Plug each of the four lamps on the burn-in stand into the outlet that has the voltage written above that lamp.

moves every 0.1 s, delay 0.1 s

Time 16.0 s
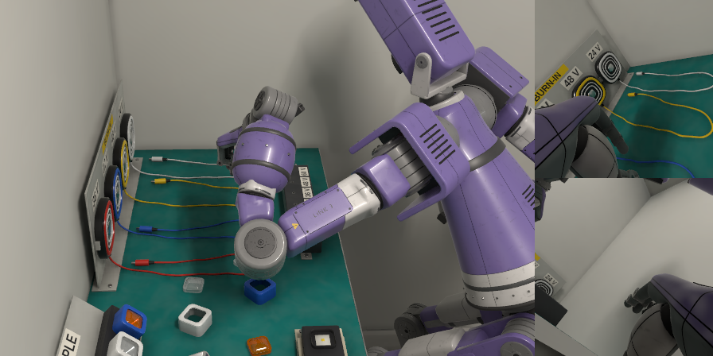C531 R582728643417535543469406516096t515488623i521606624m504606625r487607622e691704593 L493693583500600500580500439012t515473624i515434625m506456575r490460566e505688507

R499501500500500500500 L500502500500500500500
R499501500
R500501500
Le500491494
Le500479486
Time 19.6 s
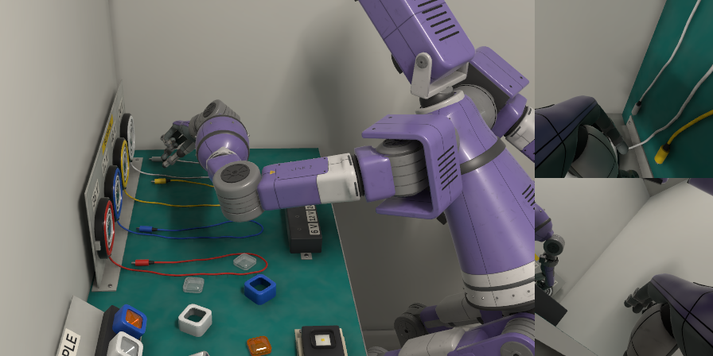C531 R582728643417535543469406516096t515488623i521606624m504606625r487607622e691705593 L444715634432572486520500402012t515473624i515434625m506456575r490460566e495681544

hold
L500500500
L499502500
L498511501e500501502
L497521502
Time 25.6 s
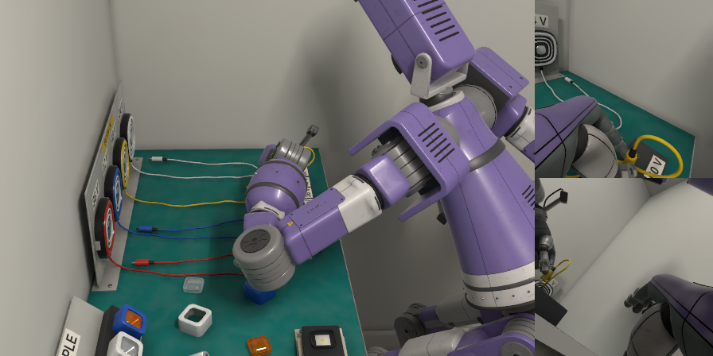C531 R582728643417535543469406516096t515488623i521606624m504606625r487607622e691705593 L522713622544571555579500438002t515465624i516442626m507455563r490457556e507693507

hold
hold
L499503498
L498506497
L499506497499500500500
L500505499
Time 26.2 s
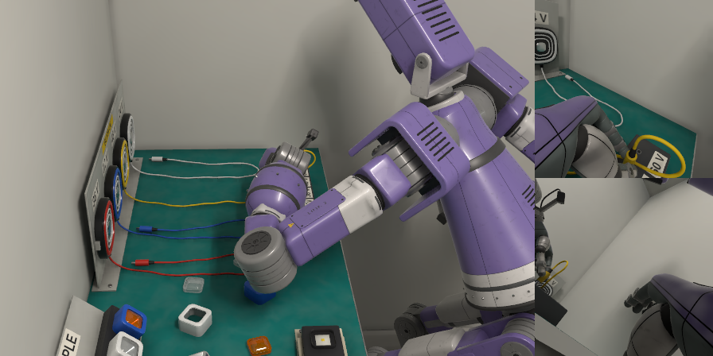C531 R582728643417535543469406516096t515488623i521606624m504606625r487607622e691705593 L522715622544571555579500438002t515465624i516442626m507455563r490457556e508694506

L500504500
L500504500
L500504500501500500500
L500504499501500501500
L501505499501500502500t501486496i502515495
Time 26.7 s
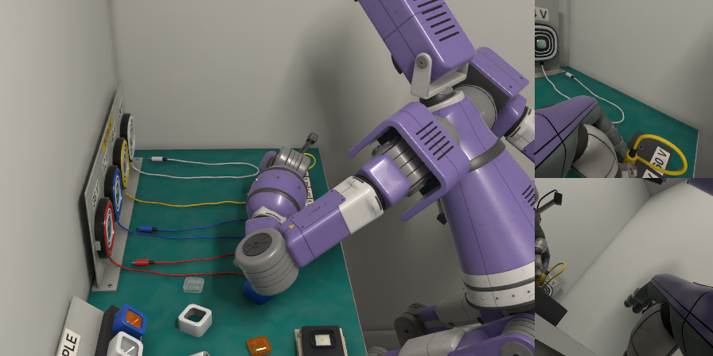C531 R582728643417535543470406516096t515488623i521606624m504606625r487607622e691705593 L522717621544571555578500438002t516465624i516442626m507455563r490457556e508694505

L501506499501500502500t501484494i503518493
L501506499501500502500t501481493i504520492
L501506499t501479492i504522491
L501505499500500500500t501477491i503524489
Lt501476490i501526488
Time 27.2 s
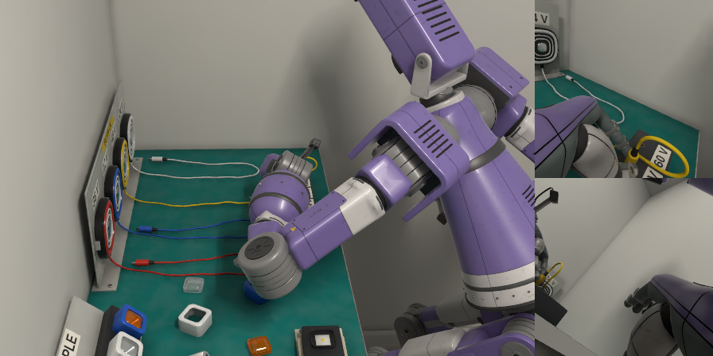C531 R582728643417535543470406516096t515488623i521606624m504606625r487607622e691705593 L522718621541571557578504438001t517465624i520443626m507455563r490457556e509695504

L500504500
Li505525488
hold
L500505501
L500506501499500500500
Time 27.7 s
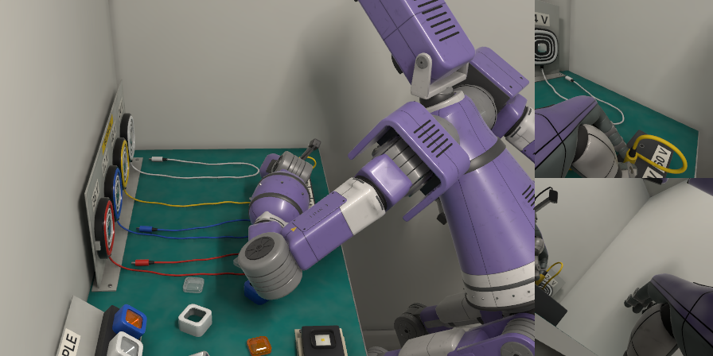C531 R582728643417535543470406516096t515488623i521606624m504606625r487607622e691705593 L522718621541571558578505438001t516465624i516443626m507455563r490457556e510695504

L500507500
L500507500500500501500
L500508500
L501507500
hold
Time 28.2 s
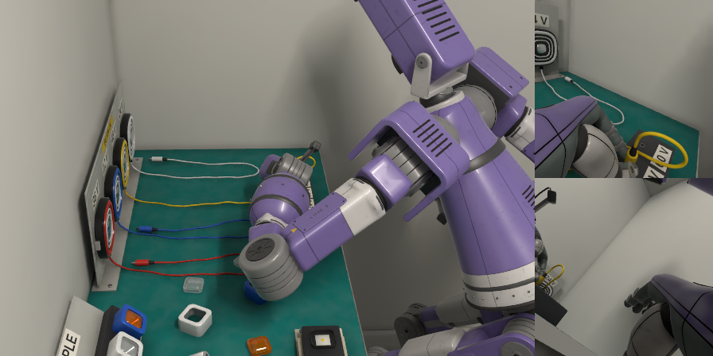C531 R582728643417535543470406516096t515488623i521606624m504606625r487607622e691705593 L522719621541570558578506438001t517465624i516443625m507455563r490457556e510696504

hold
L501506500
L501506500499501500500
L501507500499506501500t499476490
L500507501500511501500
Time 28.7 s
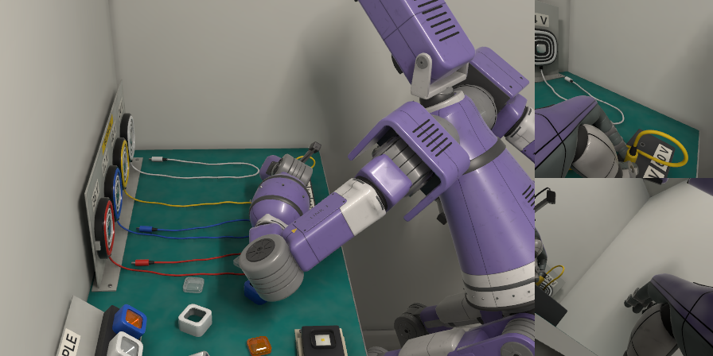C531 R582728643417535543470406516096t515488623i521606624m504606625r487607622e691705593 L522719621541570558578506437001t517465624i516443625m507455563r490457556e510696504

L500507501499513500500
L499506501499513499500e493487503
L499503501497509498500e493489504
L499501501496504497500t497482493i504519492
L500500500t499493498i501506498
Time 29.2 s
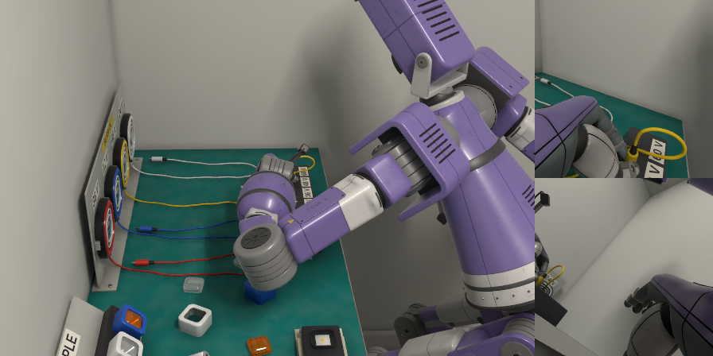C531 R582728643417535543470406516096t515488623i521606624m504606625r487607622e691705593 L522719621551571549564506424001t519465624i516443625m507455563r490457556e507689504

Lt500500499i499499500
Lt500501500i497499500
Lt500502500i499499500
Lt500502500i499498499
Lt500505500i499494499m500500502r500501502
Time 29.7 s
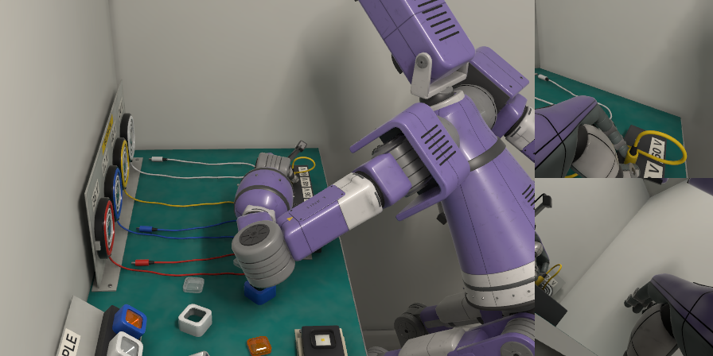C531 R582728643417535543470406516096t515488623i521606624m504606625r487607622e691705593 L522719621553571547564503423005t518467624i516440626m507455563r490457556e506689505

Lt498506500i498493499m500499504r500501505
Lt498504500i499495500m500501505r500503507
Lt498502500m500502507r500502507
Lt498500500
L496499497m500499504r500500503
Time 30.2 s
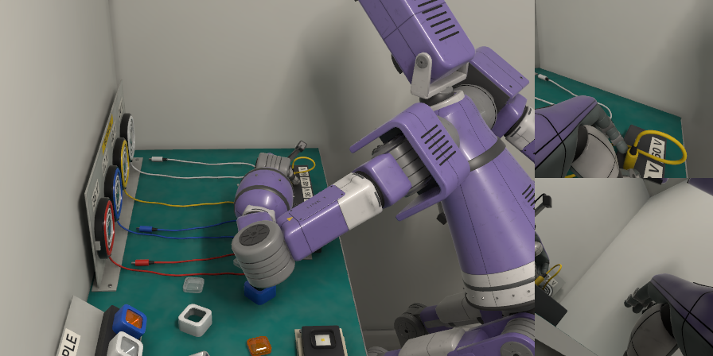C531 R582728643417535543470406516096t515488623i521606624m504606625r487607622e691705593 L522719621553571547564503423012t516472624i515433625m507456569r490460563e506689505

L492496494500500501500m500500502
L489486494499501503500m499500502
L486476496497502507500
L479466500496504511500m500500502
L474463503495505514500r500500501
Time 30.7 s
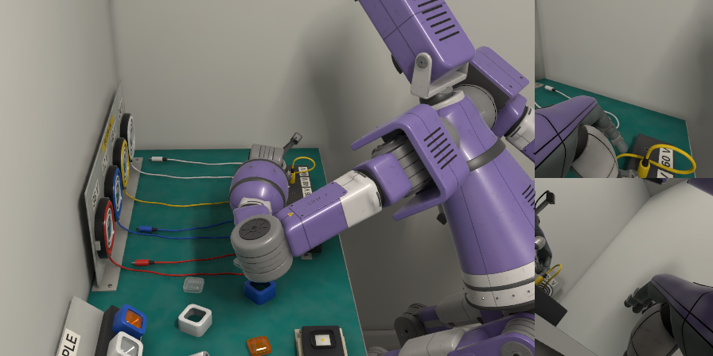C531 R582728643417535543470406516096t515488623i521606624m504606625r487607622e691705593 L516712619549576543562506421012t515472624i515433625m506457573r490460565e506685503

L474469507494505516500
L476478511494506517500
L477486515493506516500e487492528
L476490518493506517500
L474491520494506517500
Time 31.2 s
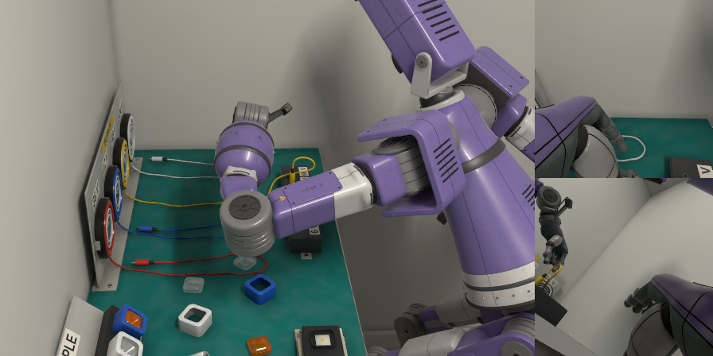C531 R582728643417535543469406516096t515488623i521606624m504606625r487607622e691705593 L502699624528591530550512414012t515472624i515433625m507457574r490460566e499679514

L475494521494506517500
L475495521494505517500
L474496522494505517500
L474497522494505517500
L473499522494506517500
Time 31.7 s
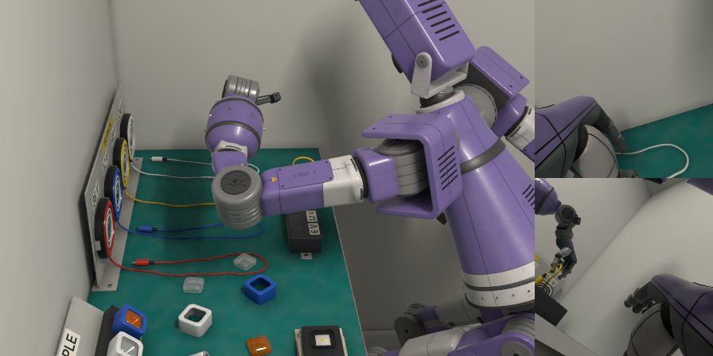C531 R582728643417535543470406516096t515488623i521606624m504606625r487607622e691705593 L487697635501599517536515408012t515472624i515433625m507457574r490460566e494676531

L472501522494506517500e498492525
L472504521494506517500e499492523
L470506521494506518500
L470509521495506517500
L468512522495506517500
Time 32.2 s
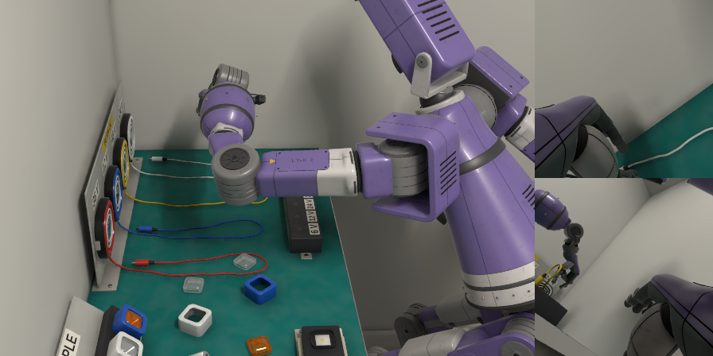C531 R582728643417535543470406516096t515488623i521606624m504606625r487607622e691705593 L470698646471596507520513403012t515472624i515433625m507457574r490460566e493672545

L466515522494506518500
L466517522494505518500
L465520522495505517500
L465522522495506516500
L466523520495506516500e509503528
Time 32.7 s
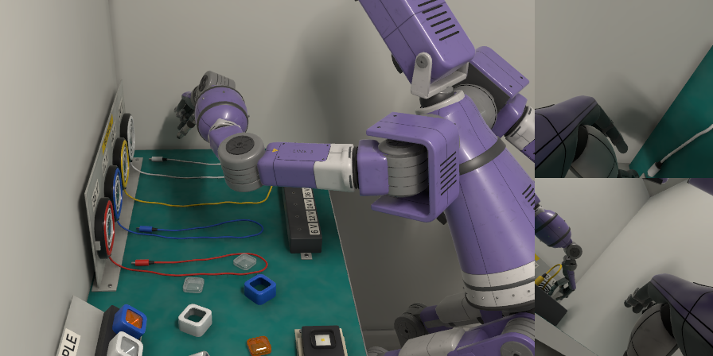C531 R582728643417535543469406516096t515488623i521606624m504606625r487607622e691705593 L450706657444583501507506400012t515472624i515433625m507457574r490460566e496674560

L471521517496505514500
L478516513497503510500
L488510507498502506500
L496504502
hold
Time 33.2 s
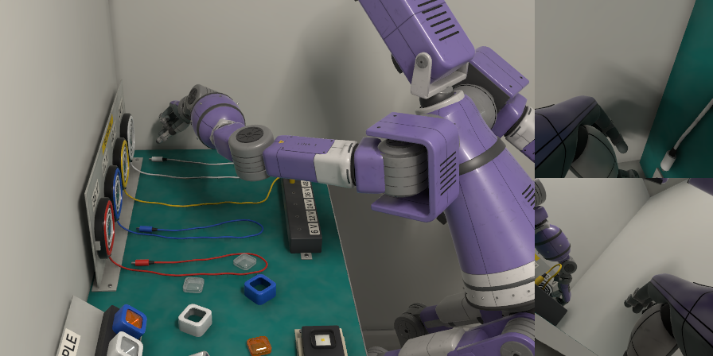C531 R582728643417535543469406516096t515488623i521606624m504606625r487607622e691705593 L438714664429570500500499400012t515472624i515433625m507457574r490460566e501675573

hold
L499512500
L496523500501499499500
L496528500
L496525500
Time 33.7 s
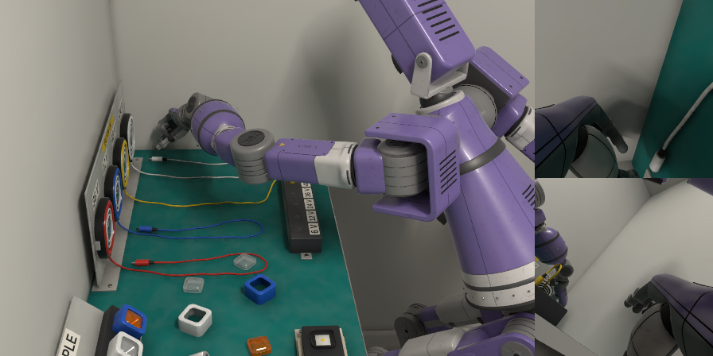C531 R582728643417535543469406516096t515488623i521606624m504606625r487607622e691705593 L437720664430571500500500400012t515472624i515433625m507457574r490460566e502678574

L498521500
L499516500t500498500i500502500
L499513500t500496500i500504500
L500513500
L500508500t500497500i501504500
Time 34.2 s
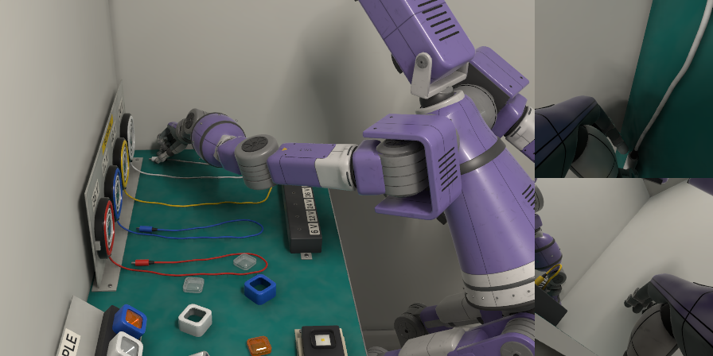C531 R582728643417535543469406516096t515488623i521606624m504606625r487607622e691705593 L436730664430571500500500400009t515470624i515435625m507457574r490460566e504683576

Lt501497500i501504500
L500504499t501496500i501504500
Li501505500
Lt501496500i501506500
L500503498t501496500i501507500
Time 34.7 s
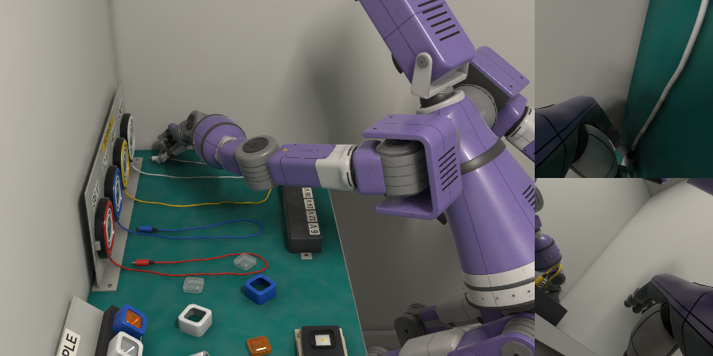C531 R582728643417535543470406516096t515488623i521606624m504606625r487607622e691705593 L436730664429571501500501400004t515467624i515438626m507457574r490460566e504683576

L500498498t500496500i501508499
L500492498t500499500i501506499
L500486498500499497500t501494498i502509497m500500499r500500499
L502483498501499494500t501490497i501510497m500500497r500500497
L504480496502499489500t501491497i501507497
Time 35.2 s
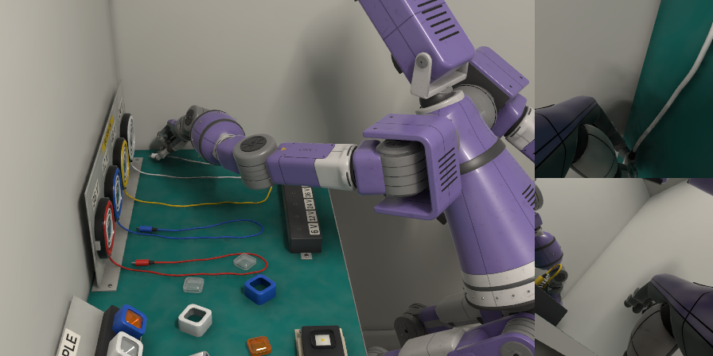C531 R582728643417535543470406516096t515488623i521606624m504606625r487607622e691705593 L437727664431573500501501400002t515466625i516442626m507456574r490460566e503682575

L505477494502498485500m500500497r500500497
L506474493502498483500m500500497r500500497
L507474493502498483500t501493498i501508498m500500497
L507478494501498485500m500500497r500500497
L505483495501499488500m500500497r500499497
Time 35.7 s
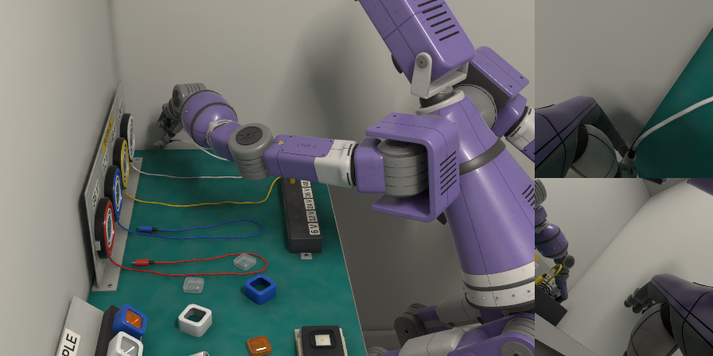C531 R582728643417535543470406516096t515488623i521606624m504606625r487607622e691705593 L441715660454589501505504400001t515465624i516441626m507456569r490460561e501675573

L503491498501499493500m500500497
L500497499
L500500500
hold
L501499499500500499500t501491497i502510497r500499499
L507495494500500495500t501488496i502512496m500499498e496496490
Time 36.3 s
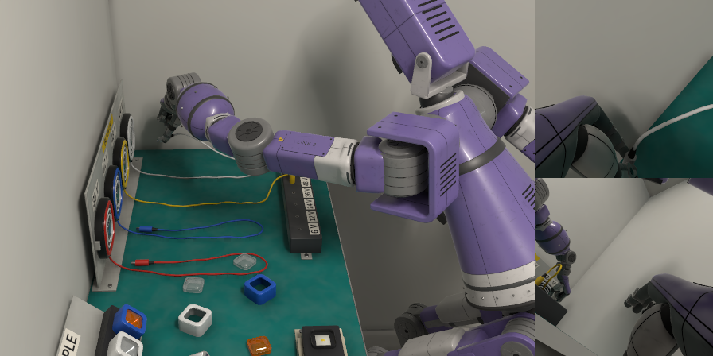C531 R582728643417535543470406516096t515488623i521606624m504606625r487607622e691705593 L442711660462592502506504400001t515465624i516441626m507456566r490459558e501672574

L515488487501499491500i502513495r500499498e490494479
L522483480502498486500t501486496i502515495m500499498
L526481478502498483500t502484495i503517494
L528481476502498482500t502481493i503519493
L529481475502498481500t502479492i504522491m500500499
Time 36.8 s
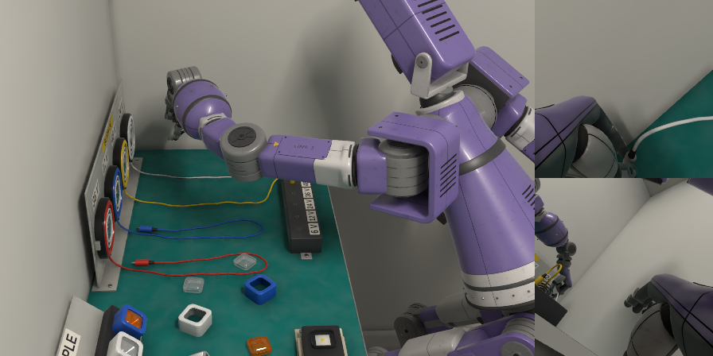C531 R582728643417535543470406516096t515488623i521606624m504606625r487607622e691705593 L451705652479598503509505401001t515465624i516442626m507455564r490457556e496670563

L528483476502498481500t503476490i505524489
L528485476502498481500t503474489i505526488
L529487476501498481500r500499499
L530488475502498481500e497502473
L531490474502499482500
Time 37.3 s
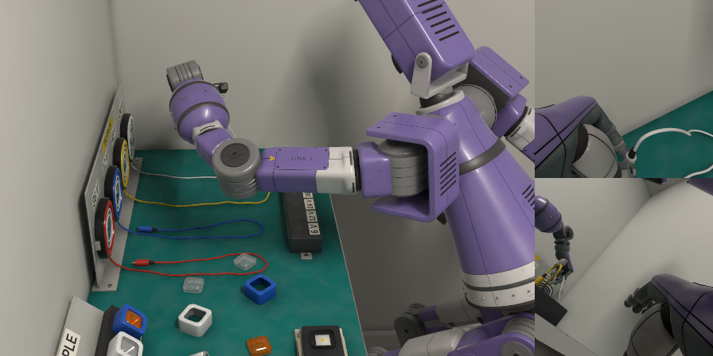C531 R582728643417535543470406516096t515488623i521606624m504606625r487607622e691705593 L468696640512599507515505401001t515464624i516442626m507455563r490457556e494672548

L533491472502499484500
L536494470501499485500
L539496469501498486500
L539500469501499486500
L540503468502499486500e510505456
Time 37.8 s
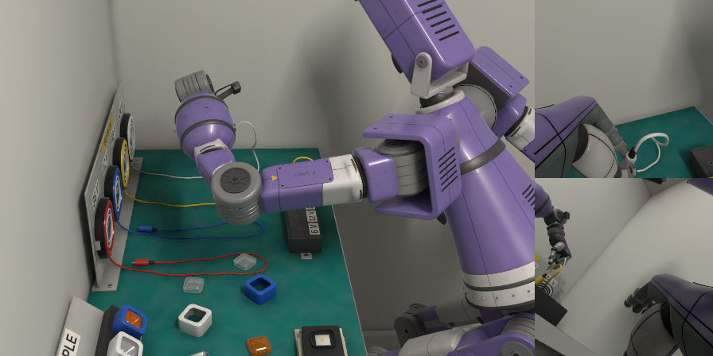C531 R582728643417535543470406516096t515488623i521606624m504606625r487607622e691705593 L487692625538592511519504402001t515464624i516442626m507455563r490456555e494675530

L540505467502499486500
L539507468501499486500
L540510468501499486500
L537512470501499486500
L531517475501499488500
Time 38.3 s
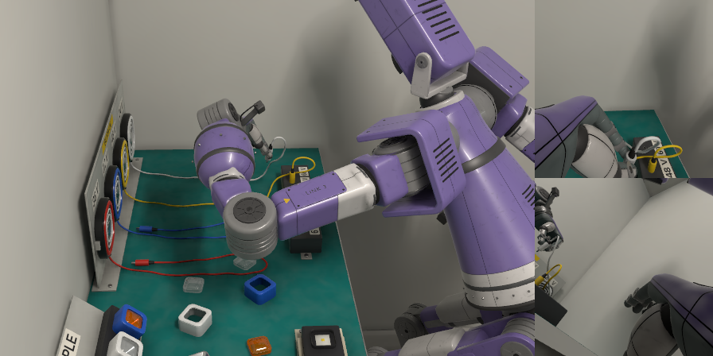C531 R582728643417535543470406516096t515488623i521606624m504606625r487607622e691705593 L510695608559579515522502403001t515464624i516442626m507455563r490456555e502677507

L524523481501499491500
L517527487t503477491i504522491
L512528491500500498500t502485495i502515495
L507526494t502488496i502512496
L504522496
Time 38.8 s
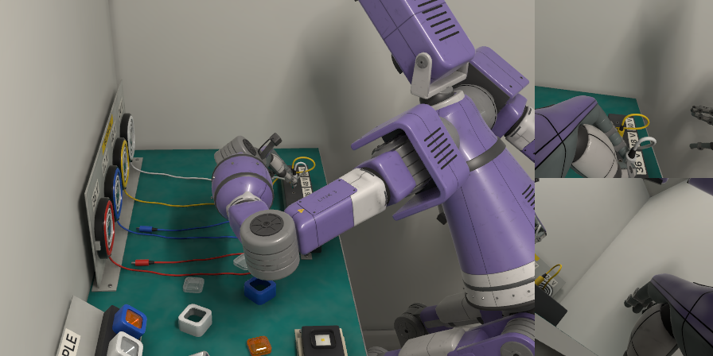C531 R582728643417535543470406516096t515488623i521606624m504606625r487607622e691705593 L522706598569571517524500403001t515464624i516442626m507455563r490456555e510676494

L502514498
hold
hold
hold
L499503500
L499507500
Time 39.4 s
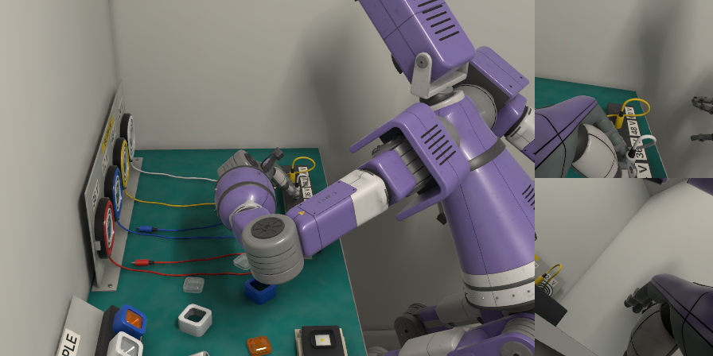C531 R582728643417535543469406516096t515488623i521606624m504606625r487607622e691705593 L523713597569571517524500403001t515464624i516441626m507455563r490456555e511677493

L500508500501500499500
L500506500
L500504500500500500500
L500503500
L500504500
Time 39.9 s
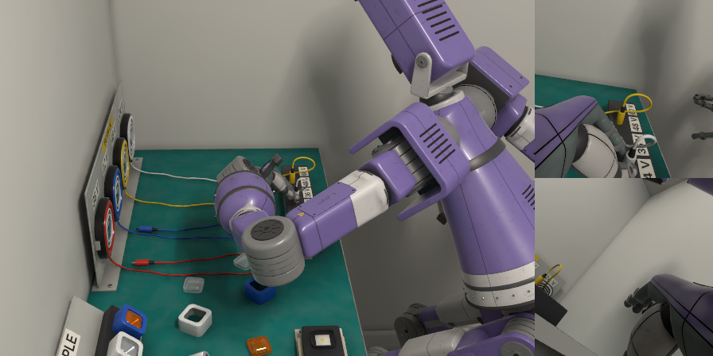C531 R582728643417535543470406516096t515488623i521606624m504606625r487607622e691705593 L523716597569570517524500403001t516464624i516441626m507455563r490456555e511678493

L500505499502500500500t501487496i503515495
L500506499502500501500t500484495i503517494
L500506498502500501500t500482493i503520492
L501506498502500501500t500479492i503522491
Lt500477490i504525489
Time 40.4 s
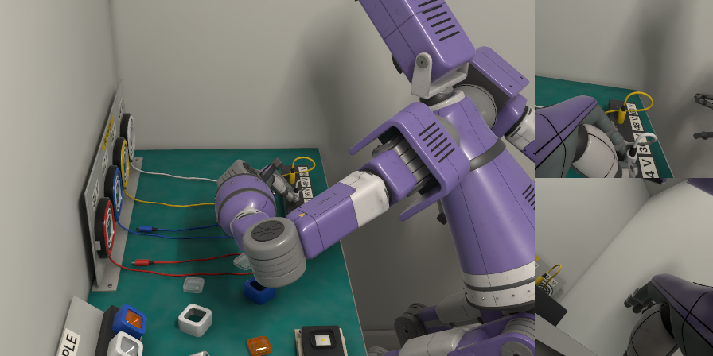C531 R582728643417535543470406516096t515488623i521606624m504606625r487607622e691705593 L523717597569570519524503403001t517464624i516441626m507455563r490456555e511679492

L501505499t500475489i505527488
L501505499500500500500
Lt500476490
hold
hold
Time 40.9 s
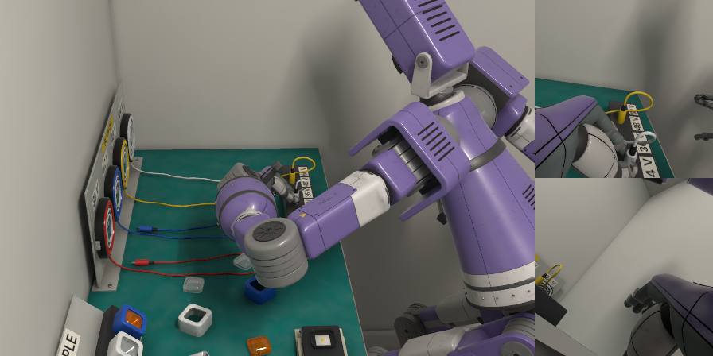C531 R582728643417535543470406516096t515488623i521606624m504606625r487607622e691705593 L523717597568570521524505403000t517463624i517441626m507455563r490456555e512678492

L501506499500501500500
hold
L501507500501506500500e496503506
L501506501501512500500e493510512
L500505501501515501500e491514518
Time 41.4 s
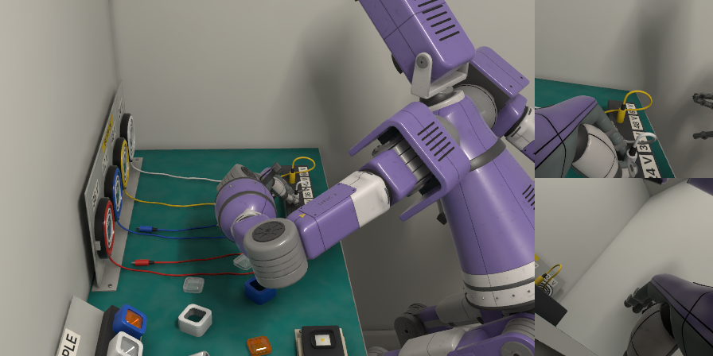C531 R582728643417535543470406516096t515488623i521606624m504606625r487607622e691705593 L523718597569570519521507402000t517463624i516441626m507455563r490456555e511679493

L501505501501516501500
L501505501500516500500
L501505501499515500500
L502505500499510500500
hold
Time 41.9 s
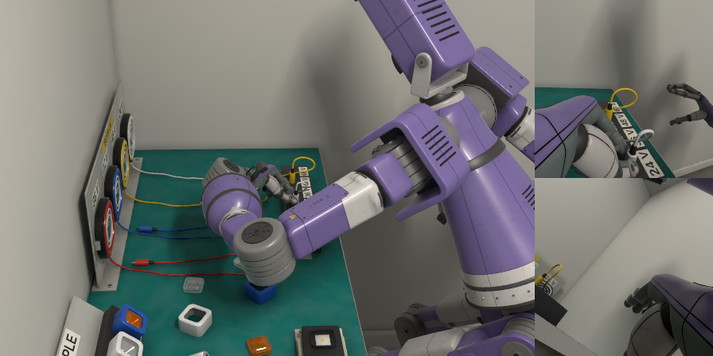C531 R582728643417535543469406516096t515488623i521606624m504606625r487607622e691705593 L522718598572570502494509401000t519463624i516442626m507455563r490456555e506686503

L502505498t497476489
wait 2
L502506498
L502506498500500500500
L502507497500495500500
L503508496500490500500t496476490
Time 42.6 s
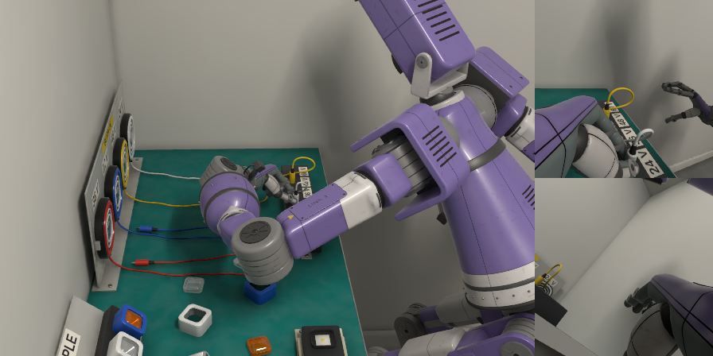C531 R582728643417535543470406516096t515488623i521606624m504606625r487607622e691705593 L523719598572570500491509401000t519463624i516442626m507455563r490456555e506687504

L503507496500487501500
L503507496499487501500t500476490i505528487
L502504498496492500500
L501502501495497499500t500482493i503521491
L500502501496500499500t500494498i501508498
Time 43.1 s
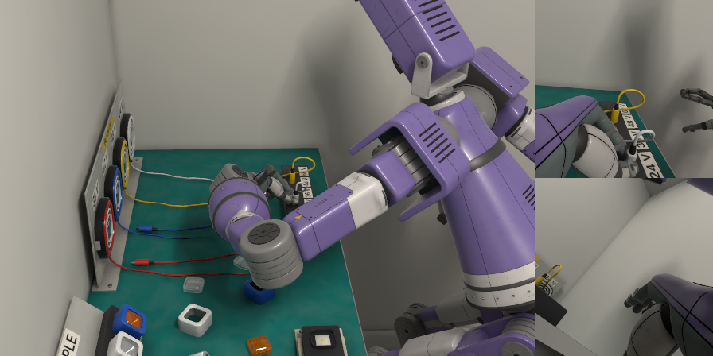C531 R582728643417534543470406516096t515488623i521606624m504606625r487607622e691705593 L523718597570570514511508401000t518463624i516441626m507455563r490456555e510682496

L500502500498500500500t501500500i501499500
Lt501500500i501498500
Lt500501500i500498500
Lt500502500i500498500
Lt499505500i499494500m500500502r500501502
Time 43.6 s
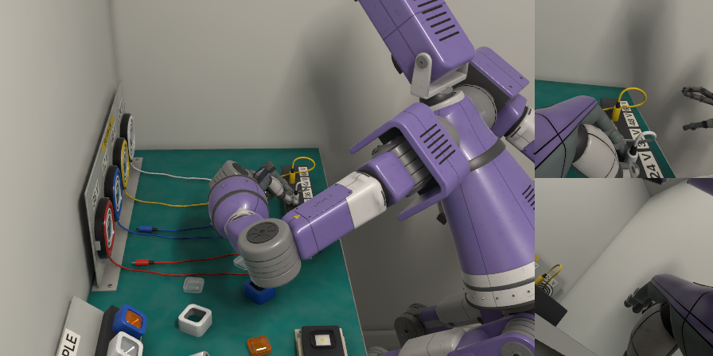C531 R582728643417535543469406516096t515488623i521606624m504606625r487607622e691705593 L523719597571570511511505401003t518466624i516439626m507455563r490456555e509682497

Lt498508500i499493499r500502505
Lt498506500i499495499m500501507r500503506
Lt498503500i499499499m500503506r500502507
L499500500m499501507r500501505
L495499500i500501500m499500505r500500504
